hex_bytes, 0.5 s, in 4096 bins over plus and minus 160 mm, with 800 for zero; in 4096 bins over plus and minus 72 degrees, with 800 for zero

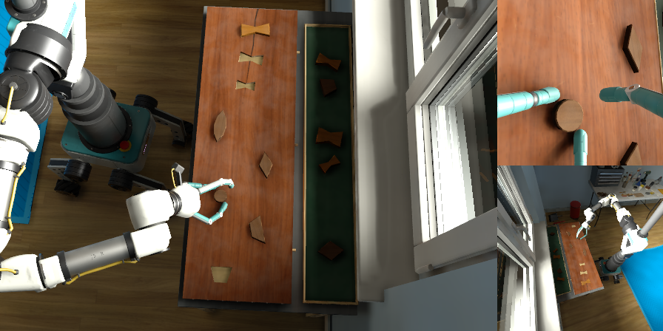R -65 1330 350, 53 78 33, 79 -31 -53, 51, tips 0 -32 199, 26 16 199, -28 17 199. Base. Camera 1377, 0 95 31, 100 0 0

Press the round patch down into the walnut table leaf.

84A8FB730800800800AE8800818805811805800809804802800800800
